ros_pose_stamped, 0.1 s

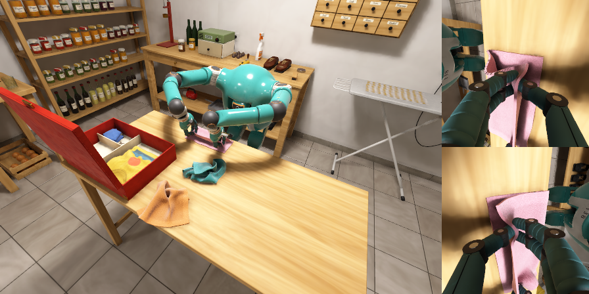R 511 -100 51, -50 -1 -87, -87 -3 50, 0, tips 0 -7 146, 12 4 146, -12 4 147. L 503 73 45, -50 -3 -87, 87 4 -50, 0, tips 0 7 146, 12 -3 148, -12 -4 147. Base. Camera 1261 485 714, -68 -37 -63, -51 86 5
right_pose: {position: {x: 0.5114, y: -0.1000, z: 0.0510}, orientation: {x: 0.694, y: -0.672, z: -0.181, w: 0.184}}
right_gripper: {position: 0.0000}
right_thumb: {thumb_x: 0.0000, thumb_y: -0.0070, thumb_z: 0.1457}
right_index: {index_x: 0.0115, index_y: 0.0036, index_z: 0.1457}
right_middle: {middle_x: -0.0115, middle_y: 0.0041, middle_z: 0.1470}
left_pose: {position: {x: 0.5028, y: 0.0730, z: 0.0448}, orientation: {x: -0.668, y: -0.697, z: 0.189, w: 0.178}}
left_gripper: {position: 0.0000}
left_thumb: {thumb_x: 0.0000, thumb_y: 0.0072, thumb_z: 0.1458}
left_index: {index_x: 0.0115, index_y: -0.0032, index_z: 0.1478}
left_middle: {middle_x: -0.0115, middle_y: -0.0038, middle_z: 0.1467}
base: {forward: 0.0000, left: 0.0000, turn_left: 0.000}

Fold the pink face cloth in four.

right_pose: {position: {x: 0.5169, y: -0.1005, z: 0.0431}, orientation: {x: 0.692, y: -0.670, z: -0.189, w: 0.194}}
right_gripper: {position: 0.0003}
right_thumb: {thumb_x: 0.0000, thumb_y: 0.0208, thumb_z: 0.1285}
right_index: {index_x: 0.0115, index_y: -0.0154, index_z: 0.1357}
right_middle: {middle_x: -0.0115, middle_y: -0.0188, middle_z: 0.1345}
left_pose: {position: {x: 0.5094, y: 0.0756, z: 0.0390}, orientation: {x: -0.666, y: -0.696, z: 0.194, w: 0.185}}
left_thumb: {thumb_x: 0.0000, thumb_y: -0.0206, thumb_z: 0.1285}
left_index: {index_x: 0.0115, index_y: 0.0210, index_z: 0.1342}
left_middle: {middle_x: -0.0115, middle_y: 0.0170, middle_z: 0.1351}
